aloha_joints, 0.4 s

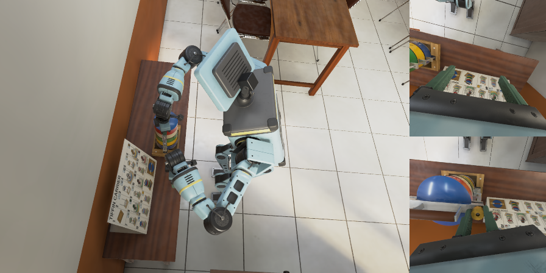R joints 137 -2 -106 79 117 -80 57, 470 73 281, 0 0 -100, -31 95 0, 25. L joints 129 69 -94 125 101 -95 57, 390 310 269, 0 -1 -100, 0 100 -1, 100. Torso joints 431. Base. Camera 354 791 1586, -7 -47 -88, -99 -4 10
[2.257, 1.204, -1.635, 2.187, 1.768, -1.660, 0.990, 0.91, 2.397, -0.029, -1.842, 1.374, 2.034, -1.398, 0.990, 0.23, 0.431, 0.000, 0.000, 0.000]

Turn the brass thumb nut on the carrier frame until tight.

[2.255, 1.203, -1.637, 2.186, 1.766, -1.658, 0.989, 0.91, 2.471, -0.056, -1.947, 1.374, 2.141, -1.319, 1.831, 0.16, 0.431, 0.000, 0.000, 0.000]
